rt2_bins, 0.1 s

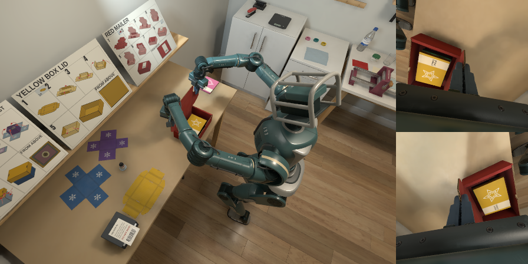R 579 -117 986, 6 6 -100, -97 22 -4, 2. L 576 157 983, 5 -6 -100, 98 19 4, 2. Base. Camera 172 724 1957, 22 -51 -83, -88 -48 6

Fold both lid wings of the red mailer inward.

0 123 130 127 130 124 105 255 123 126 127 127 124 151 254 128 128 128
